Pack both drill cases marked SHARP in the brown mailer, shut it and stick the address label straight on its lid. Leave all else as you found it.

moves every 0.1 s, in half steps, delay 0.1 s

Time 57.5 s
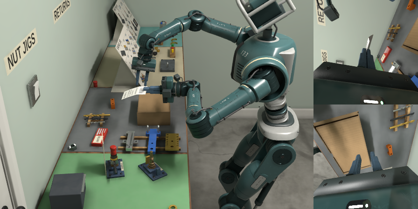C528 R475705687484599499401484500028e542641733 L481695652401506510506600503000e535691568

L542536593497494494500
L543542591497492492500
L543544587497492490500e504530611
L543544587499492490500e512526609
L539546577499492492500e520526596
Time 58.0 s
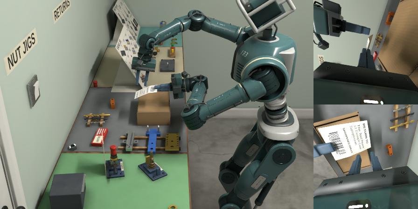C528 R475705687484599499401484500028e542641733 L493706676401513504513599500000e532701598

R500504500 L535550564499494492500
R498518500 L523548535499496494500
R498536498 L514548512
R500544498 L508544501
R500542500 L508536499
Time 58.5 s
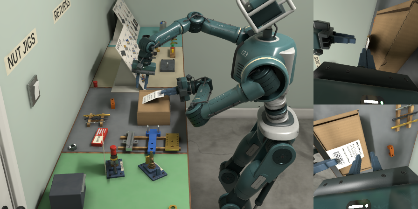C528 R475710687484599499401484500028e541643733 L500719688402518499518598500000e538707615

R500540502 L508526501
R500532500 L504516499
R502524500 L502508500
R500514500
hold
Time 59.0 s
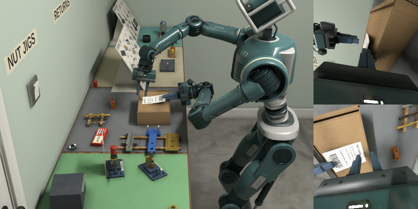C528 R475719687484599499401484500028e540647733 L501724688402518499518598500000e540710615

hold
hold
R500516500
R502530502
R502534502
R500526502
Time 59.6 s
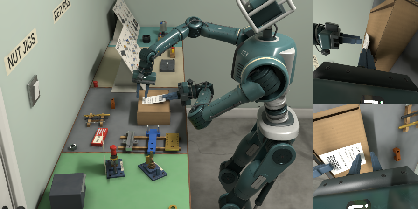C528 R475722687485599500401485500028e540649733 L501724688402518499518598500000e540710615

R500520502
R500518500 L500498500500500500515
L502492500
R500518500 L504488499
L500492500
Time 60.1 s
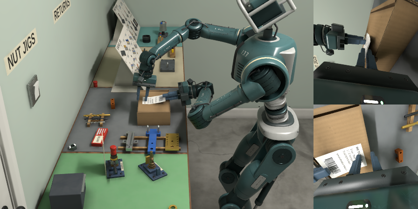C528 R475725687484599499401484500028e539651733 L502723688402518499518598500011e540710615

L500496500
L512498500
R500516502 L528496500
R508500501501500496500 L545490491e514518500
R518486501501500492500 L557482478500500500535e526534486
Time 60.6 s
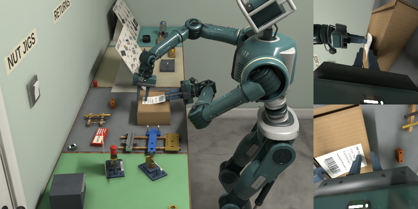C528 R475725687485599499401485500028e539651733 L505721687402518499518598500015e540710615

R540484500500500488500 L553472450e533546461
R559486500500500488500 L544468425e538548438
R568494498500500488500 L527470409e541546419
R565498501500500488500 L515474405e546540415
R549512501501500490500 L509482424e542532429
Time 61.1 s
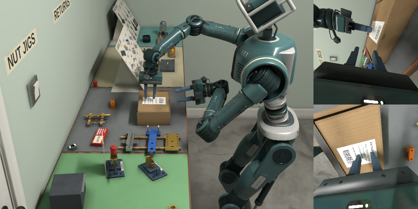C528 R487723687495600500400495500028e541647737 L517714672402518500518598501045e549722603

R528524500499500494500 L505488449498500502500e534522453
R512530500 L501494476e519512477
R502524502500500500500
R500518502501500506500
R500518502502500512500 L498502500
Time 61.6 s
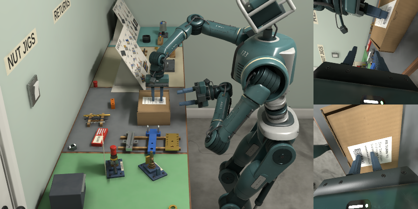C528 R494726687498600499400498500028e542648740 L519711660402518500518598500050e556727592

R500518502501500508500
R500516502e500498498
R500498502499500496500
R501474504501500492522
R502440516501500492500
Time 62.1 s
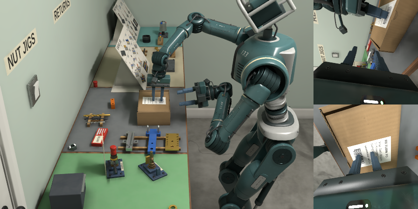C528 R494726687494600499400494500028e543646741 L519711660402518500518598500050e556727592

R506414527501500492500
R510406543
R511412551
R510432543
R506456527
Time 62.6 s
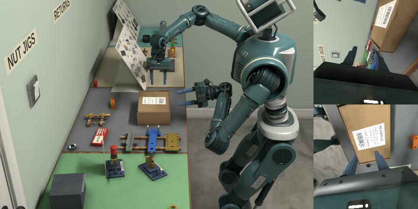C528 R496705696499600500400499500050e549637748 L519711660402518500518598500050e556727592

R502480514
R501494504
hold
hold
hold
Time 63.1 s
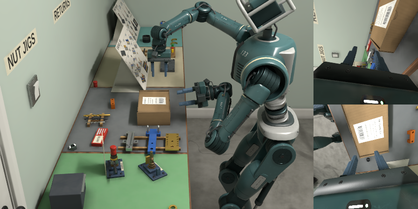C528 R497699700500600500400500500050e551635751 L519711660402518500518598500050e556727592

hold
hold
hold
hold
hold
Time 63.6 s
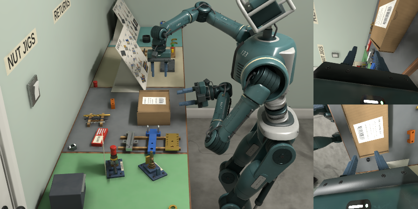C528 R497699700500600500400500500050e551635751 L519711660402518500518598500050e556727592

done
